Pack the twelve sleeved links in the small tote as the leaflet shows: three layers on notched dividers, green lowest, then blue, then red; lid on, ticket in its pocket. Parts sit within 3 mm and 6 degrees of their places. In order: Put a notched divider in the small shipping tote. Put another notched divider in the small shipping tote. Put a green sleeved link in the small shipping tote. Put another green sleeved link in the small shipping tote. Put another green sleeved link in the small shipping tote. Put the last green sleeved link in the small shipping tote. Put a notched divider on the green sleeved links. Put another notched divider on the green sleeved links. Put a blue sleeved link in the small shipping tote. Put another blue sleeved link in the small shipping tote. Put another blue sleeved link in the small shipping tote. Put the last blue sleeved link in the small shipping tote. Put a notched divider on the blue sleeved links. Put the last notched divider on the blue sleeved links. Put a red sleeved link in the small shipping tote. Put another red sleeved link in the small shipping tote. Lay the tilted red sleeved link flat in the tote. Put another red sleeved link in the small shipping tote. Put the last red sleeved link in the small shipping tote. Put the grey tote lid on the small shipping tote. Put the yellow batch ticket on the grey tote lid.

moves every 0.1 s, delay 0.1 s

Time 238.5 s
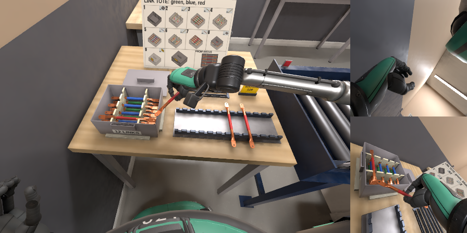C554 R496590340483597520433474569000t515537625i517557626m506544566r491540558l480539553e602548294 L432570261532438572589546500021t515471624i521436626m504435625r488435622l472433610e436570159 E490549

R471496509502520502500
R471496508501520501500
R471497508501520501500
R471497508502520501500
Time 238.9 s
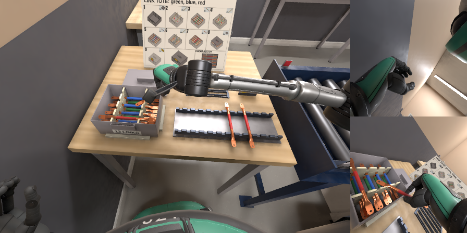C554 R485588344487596525454472584000t515537625i517557626m506544566r491540558l480539553e585554303 L432570261532438572589546500021t515471624i521436626m504435625r488435622l472433610e436569159 E490549

R471499508502520501500
R471500508501520500500
R471501508501520500500e446505511
R471502508502520501500e446503507
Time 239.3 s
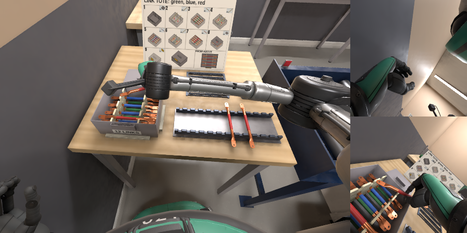C554 R473588347493595530479470593000t515537625i517557626m506544566r491540558l480539553e564558308 L432570261532438572589546500021t515471624i521436626m504435625r488435622l472433610e436569159 E490549

R473504508502519501500e449503503
R475506507501517501500e453503498
R480509505501514500500
R484511504501511500500
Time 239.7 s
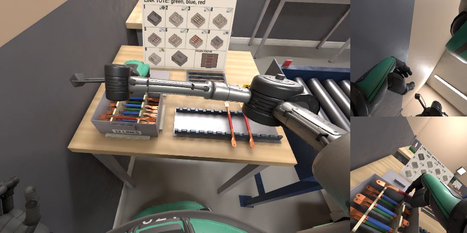C554 R462591349500595532505468595000t515537625i517557626m506544566r491540558l480539553e545561305 L430572260533438571589546499021t515471624i521436626m504435625r488435622l472433610e433571158 E490549

R491513502501507500500
R496509501
R499505500
R500502500
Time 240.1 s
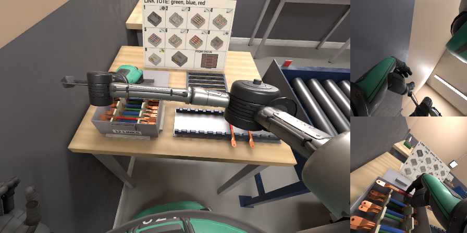C554 R460594351503594533512467594000t515537625i517557626m506544566r491540558l480539553e541561306 L432570261532438572589546500021t515471624i521436626m504435625r488435622l472433610e436570160 E490549

hold
hold
hold
R501504500500501501500
R501508501501502501500
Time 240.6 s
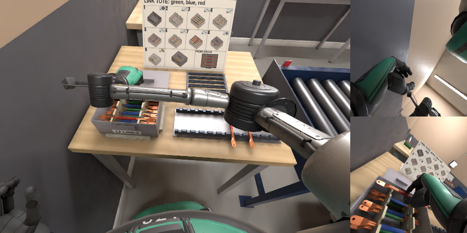C554 R459594351503594533512467594000t515537625i517557626m506544566r491540558l480539553e541561306 L432570261532438572589546500021t515471624i521436626m504435625r488435622l472433610e436570159 E490549

R501511501
R500512500
R500512500
R500510500
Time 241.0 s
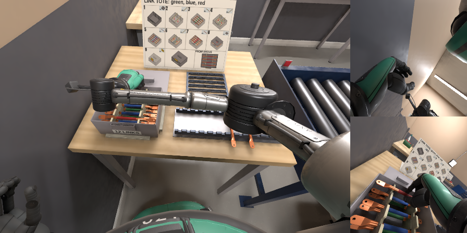C554 R460599351502594534513466593000t515537625i517557626m506544566r491540558l480539553e541563304 L432570261532438572589546500021t515471624i521436626m504435625r488435622l472433610e436570159 E490549

R500507500
R500505500
hold
hold
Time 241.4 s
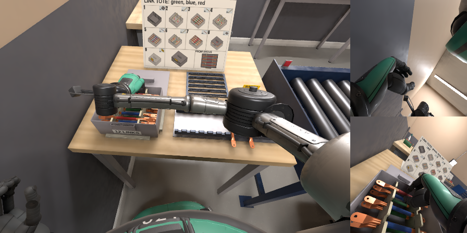C554 R460602351502594534513466593000t515537625i517557626m506544566r491540558l480539553e541564304 L432570261532438572589546500021t515471624i521436626m504435625r488435622l472433610e436570159 E490549

hold
Rt501504499i501496499
Rt500499500i500499500
Ri500501500
Rt500498500i500501500
Rt500498500i500502500
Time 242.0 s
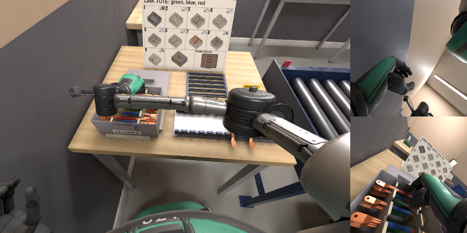C554 R460602351502594534513466593001t514536625i517559626m506544566r491540558l480539553e541564304 L432570261532438572589546500021t515471624i521436626m504435625r488435622l472433610e436570160 E490549

Rt500497500i499503500
Rt500497500i499504500
Ri499502500m500500502r500500502l500499502
Ri500500499r500500504l500500503
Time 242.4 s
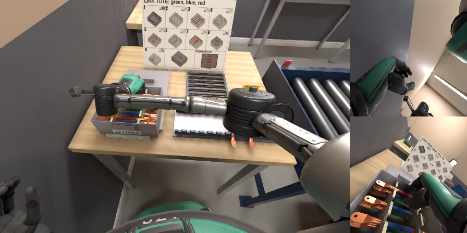C554 R460602351502594534513466593006t514533625i516562626m506544566r491540559l480539554e541564304 L432570261532438572589546500021t515471624i521436626m504435625r488435622l472433610e436570160 E490549

Ri500499499m500498505r500499504l500499503
hold
Ri499500500m500499504r499500502l500500502
R500498499r499500502
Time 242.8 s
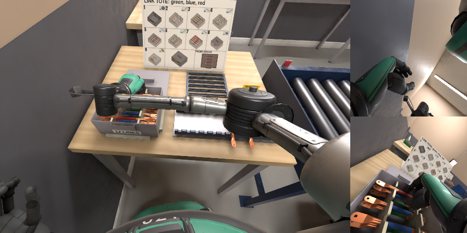C554 R460602351502594534513466593004t514532625i516561625m506542571r491539563l479538557e541564304 L432570261532438572589546500021t515471624i521436626m504435625r488435622l472433610e436570160 E490549

R500493498m500500502
R500486495498500500500m500500502r500500502l500500501e501493504
R499478490496500501500m500501502l500500501
R499476483492499501500l500500501
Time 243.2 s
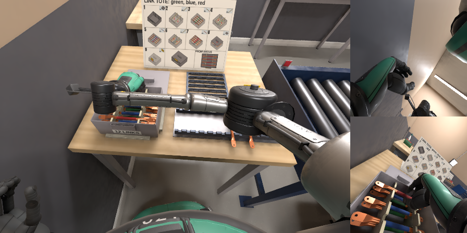C554 R460597349502595531514469594005t514532625i515561626m507543573r490539565l479539558e541562305 L432570261532438572589546500021t515471624i521436626m504435625r488435622l472433610e436570159 E490549

R499480475487497501500r500501501
R499487471483496501500l500500501
R498493469482496501500
R498497471482496501500e499500500
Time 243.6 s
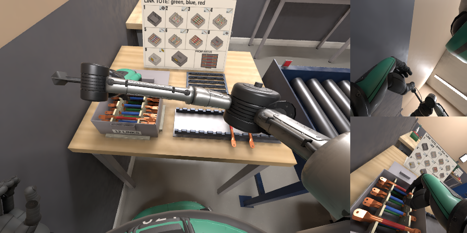C554 R459591338499599512509488599005t514532625i515561625m507543574r490540566l478539560e541562305 L432570261532438572589546500021t515471624i521436626m504435625r488435622l472433610e436570160 E490549

R498500473483496501500e500495503
R499503477486497501500e502492504
R499507481488498501500e502493504
R499508486492499500500e503493504
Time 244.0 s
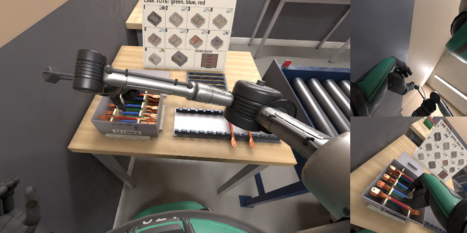C554 R459592328498600493505507600005t514532625i515561625m507543574r490540566l478539560e541561306 L432570261532438572589546500021t515471624i521436626m504435625r488435622l472433610e436569159 E490549

R499509492495499500500e502495503
R500506496e502496502
R500503499
hold
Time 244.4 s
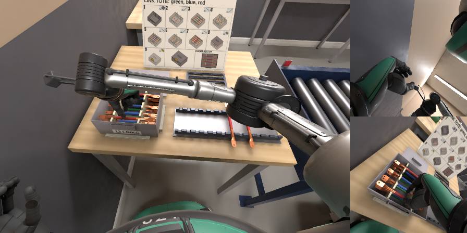C554 R459595325498599487504513599005t514532625i515561625m507543574r490540566l478539560e543559307 L432570261532438572589546500021t515471624i521436626m504435625r488435622l472433610e436569159 E490549

hold
R500505499
R500510499
R501514498
R500513499
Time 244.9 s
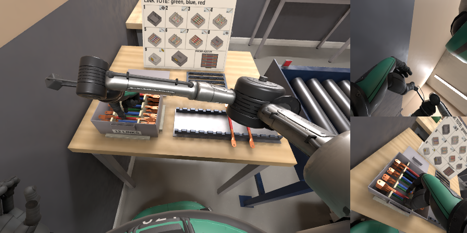C554 R458597324499599487504513599005t514532625i515561625m507543574r490540566l478539560e543559307 L432570261532438572589546500021t515471624i521436626m504435625r488435622l472433610e436569159 E490549

R500511499
R500507499
hold
hold
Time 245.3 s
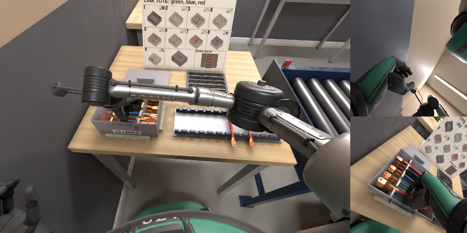C554 R458601324498599487504513599005t514532625i515561625m507543574r490540566l478539560e543561306 L432570261532438572589546500021t515471624i521436626m504435625r488435622l472433610e436569159 E490549

R500500500t501500499
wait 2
Rt500504500i500495500
Rt500503501i501495500
Ri501494500
Rt500502500i501496500
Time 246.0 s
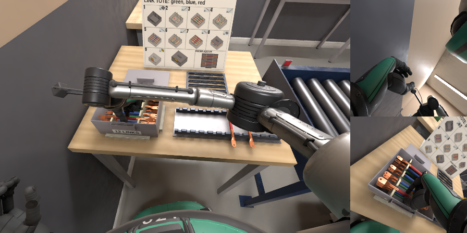C554 R458602324498599487504513599001t515535625i516558626m507543574r490540566l478539560e543562306 L432570261532438572589546500021t515471624i521436626m504435625r488435622l472433610e436569159 E490549

Rt500504498i500495498l501501499
Rt501508497i501492497m500500497r500500497l501501498
Rl501500497
Rt501509498i501492498m500500497r500500497l501500497
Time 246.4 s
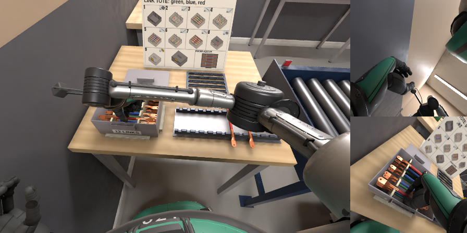C554 R458602324498599487504513599000t515536624i516556625m507544573r490540565l479539558e543562306 L432570261532438572589546500021t515471624i521436626m504435625r488435622l472433610e436569159 E490549

R500499500m500500497r500500497
R500498500m500500497r500500497l500500498
Rm500500497r500500497l500500498
R500498500
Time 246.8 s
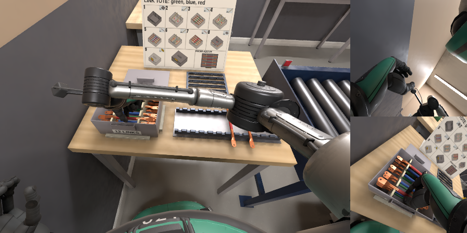C554 R458601324498599487504513599000t515536624i516556626m507544569r490540562l479539556e543561306 L432570261532438572589546500021t515471624i521436626m504435625r488435622l472433610e436569159 E490549

Rm500500497r500501497l500501498
hold
hold
R500500500498500500500m500501498r499501498l500501499
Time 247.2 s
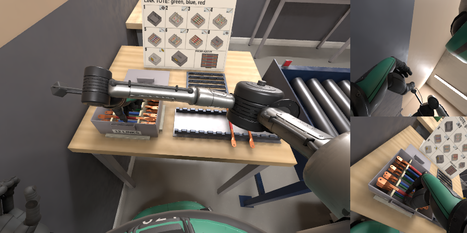C554 R458601324498599487504513599000t515536624i516556626m507544566r490541558l479540553e543561306 L432570261532438572589546500021t515471624i521436626m504435625r488435622l472433610e436569159 E490549

R500500501496500500500
R500500501493501500500
R501500502491501500500e500493503
R501500502490501500500e501489505
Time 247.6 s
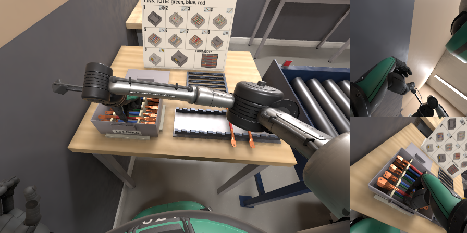C554 R458601324499598482505518598000t515536624i516556626m507545564r490542557l478541552e543561306 L432570261532438572589546500021t515471624i521436626m504435625r488435622l472433610e436569159 E490549

R501500503490500501500
R500500502490500501500
R500500501490500501500
R500500501493501500500e498496502
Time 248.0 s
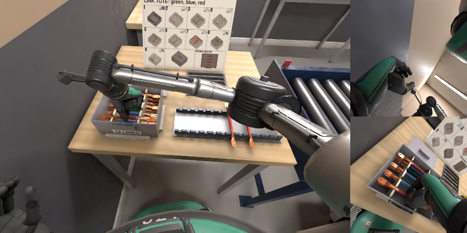C554 R459601324498594467505533594000t515536624i516556626m507545564r490542557l478541552e543559307 L432570261532438572589546500021t515471624i521436626m504435625r488435622l472433610e436569159 E490549

R500500501495501500500
R500500501498500500500e501491504
R500501500e502492503
Re501494502
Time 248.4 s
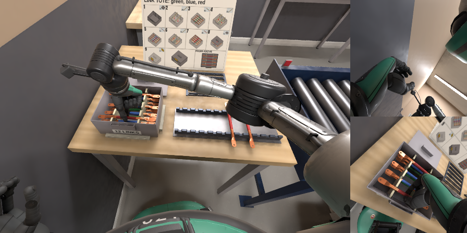C554 R458603323497592461507539592000t515536624i516556626m507545564r490542557l478541552e542558305 L430572260533438571589546499021t515471624i521436626m504435625r488435622l472433610e433571158 E490549

hold
hold
R500501501496500501500
R501502501493500502500
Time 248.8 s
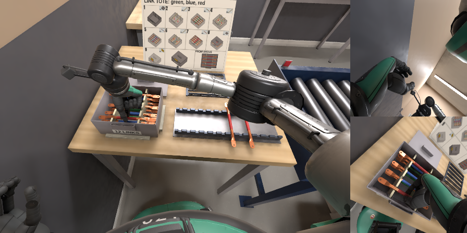C554 R458602324498592462506539592000t515536624i516556626m507545564r490542557l478541552e543556308 L432570261532438572589546500021t515471624i521436626m504435625r488435622l472433610e436570160 E490549

R501502501494500502500
hold
hold
Rt501506498i501494498m500500499r500501500l500500499
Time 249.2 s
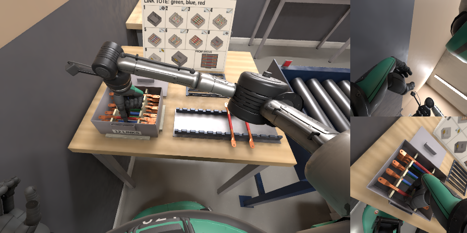C554 R459602325496589455505545589000t515536624i516556626m507545564r490542557l478541552e543557308 L432570261532438572589546500021t515471624i521436626m504435625r488435622l472433610e436570159 E490549

Rt500502499i500498499m500500499l500500499
Rt500499500i500501500m500500501r500499500l500500501
Rt500499500i500502500m500500501r500499500l500500501
Rt500498500i500502500
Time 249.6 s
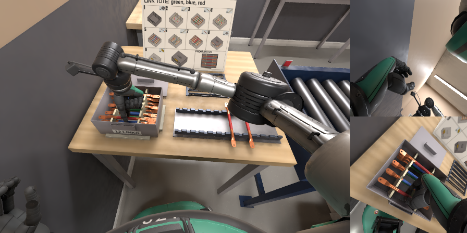C554 R459602325496589455505545589001t515535625i516557626m507545564r490542557l478541552e543557308 L432570261532438572589546500021t515471624i521436626m504435625r488435622l472433610e436570160 E490549

Rt500498500i499503500
Rt500497500i499504500
Rt500498500i499504500m500500502r500500502l501500502
Rt500499500i500502500m500498504
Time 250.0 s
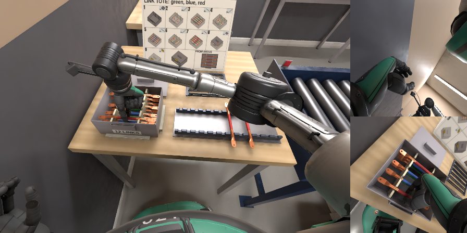C554 R459602325496589455505545589005t515532625i515560626m507545565r490541557l478541552e543557308 L432570261532438572589546500021t515471624i521436626m504435625r488435622l472433610e436570159 E490549

Rt500501500m500499503r500499506l501498503
Rt500501500m500498505r500499504l500499503
hold
Rm500499504r500500502l500500502
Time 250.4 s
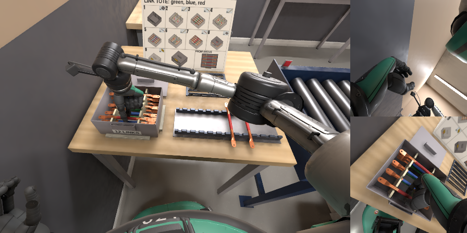C554 R459602325496589455505545589005t515532625i516562626m507543569r490540562l478540556e543557308 L432570261532438572589546500021t515471624i521436626m504435625r488435622l472433610e436570159 E490549

Rr500500502
Rm499501502r500500502l501500502
Rr500500502
R500497500t500499500i500501500r500500502
R500493501m500501501l500499501
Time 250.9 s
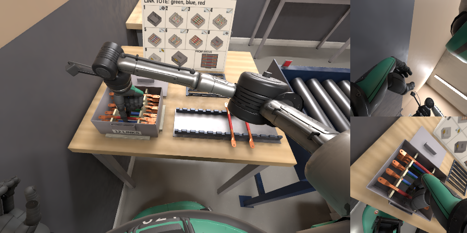C554 R459602325496589455505545589005t515533625i516562626m506543573r490540565l479540559e543557308 L432570261532438572589546500021t515471624i521436626m504435625r488435622l472433610e436570159 E490549

R503485502500499500500
R510477504501496501500e510488506
R519475505502491502500e524481509
R529478505503486503500e537482508
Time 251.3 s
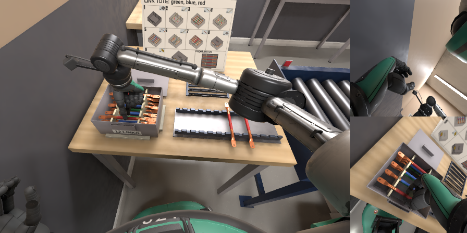C554 R461596326497590456501544590006t515532625i516562626m506544574r490540566l478539559e548552310 L432570261532438572589546500021t515471624i521436626m504435625r488435622l472433610e436570159 E490549

R536485503504482503500e545490503
R539490502504481504500e548497498
R539494501504481504500
R539497501504481504500
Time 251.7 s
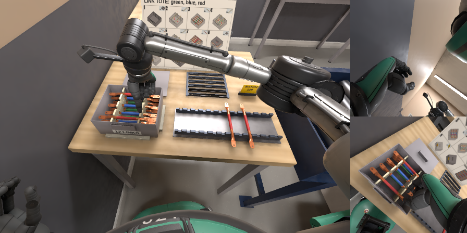C554 R473590327501592461481539590006t515532625i516562626m506544574r490540566l478539559e561550311 L432570261532438572589546500021t515471624i521436626m504435625r488435622l472433610e436570159 E490549

R539499501505481504500e546506486
R539501500505481504500
R539502500504481503500
R539501500504481503500
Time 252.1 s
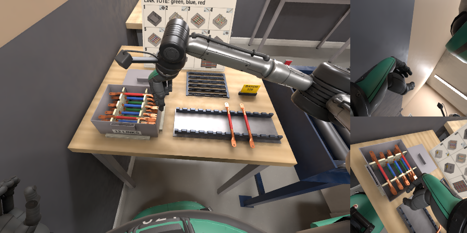C554 R489590328505595468455531584006t515532625i516562626m506544574r490540566l478539559e580551306 L432570261532438572589546500021t515471624i521436626m504435625r488435622l472433610e436569159 E490549

R539502500504481504500
R539503499504481504500
R539504499504482504500
R539505499504482504500
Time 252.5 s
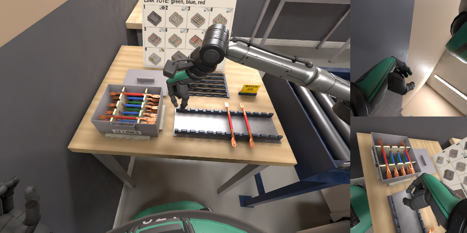C554 R506592327508597477432522570006t515532625i516562626m506544574r490540566l478539559e600551290 L430572260533438571589546499021t515471624i521436626m504435625r488435622l472433610e433571158 E490549

R539505499505481504500
R539505500505481504500
R539506500505481504500
R540507500504481504500
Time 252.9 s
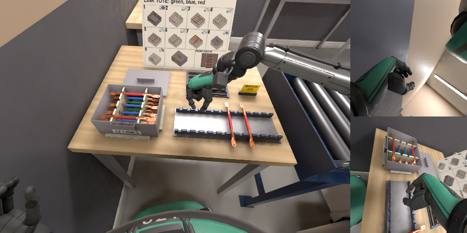C554 R521594327507599486415513551006t515532625i516562626m506544574r490540566l478539559e612546278 L430572260533438571589546499021t515471624i521436626m504435625r488435622l472433610e433571158 E490549

R540508499504481504500
R540509499504481504500
R538510499505481504500
R536512499504482503500
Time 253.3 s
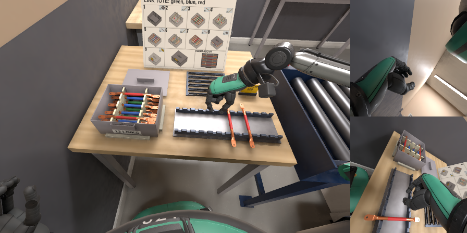C554 R537598327504600493404505528006t515532625i516562626m506544574r490540566l478539559e619540267 L430572260533438571589546499021t515471624i521436626m504435625r488435622l472433610e433571158 E490549

R531515500504485503500
R525517500503488502500
R517516500502492502500
R509513500501495501500
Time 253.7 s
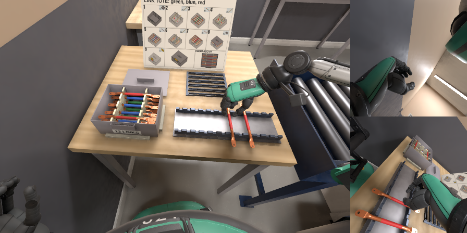C554 R548603327501600499401501510006t515532625i516562626m506544574r490540566l478539559e621538263 L430572260533438571589546499021t515471624i521436626m504435625r488435622l472433610e433571158 E490549

R504509500500498500500
hold
hold
hold
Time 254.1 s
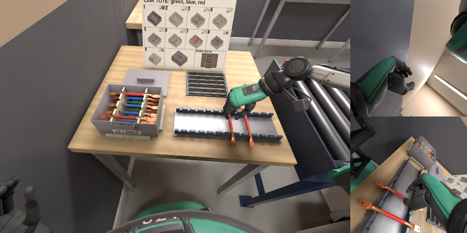C554 R551607327500600499400500506006t515532625i516562626m506544574r490540566l478539559e621539263 L430572260533438571589546499021t515471624i521436626m504435625r488435622l472433610e433571158 E490549

R500504500
R500509500
R500514500
R500514500
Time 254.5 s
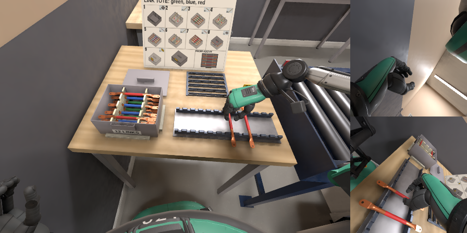C554 R551610327500600499400500506006t515532625i516562626m506544574r490540566l478539559e621540263 L430572260533438571589546499021t515471624i521436626m504435625r488435622l472433610e433571158 E490549

R499511500
R499506500
hold
R501501500
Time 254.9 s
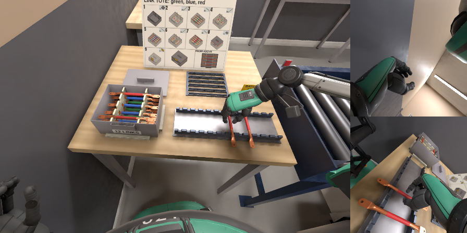C554 R550613327500600499400500506006t515532625i516562626m506544574r490540566l478539559e620541264 L430572260533438571589546499021t515471624i521436626m504435625r488435622l472433610e433571158 E490549

hold
hold
hold
Rt500506500i500494500
hold
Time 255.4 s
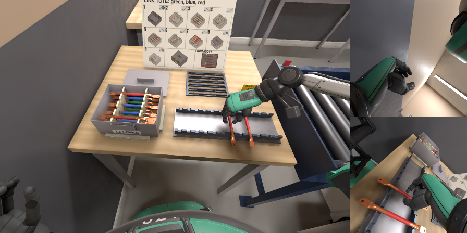C554 R551613327500600499400500506005t515532625i516562626m506544574r490540566l478539559e620541264 L430572260533438571589546499021t515471624i521436626m504435625r488435622l472433610e433571158 E490549

Rt500506500i500493500
Rt500506500i501493500
Rt500504498i501494498
Rt501508497i502491496m500500497r500500497l501501498
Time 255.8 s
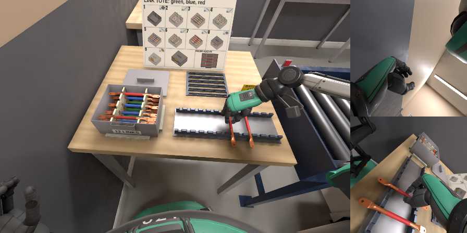C554 R551613327500600500400500506000t515536625i516557627m506544574r490540566l478539559e620541264 L430572260533438571589546499021t515471624i521436626m504435625r488435622l472433610e433571158 E490549

R500497500t501509496i502491496
R500490500t501511497i501490497m500500497r500500497l501501497
R500488500t501510497i501490497m500500497r500500497
Rm500500497r500500497l500500498
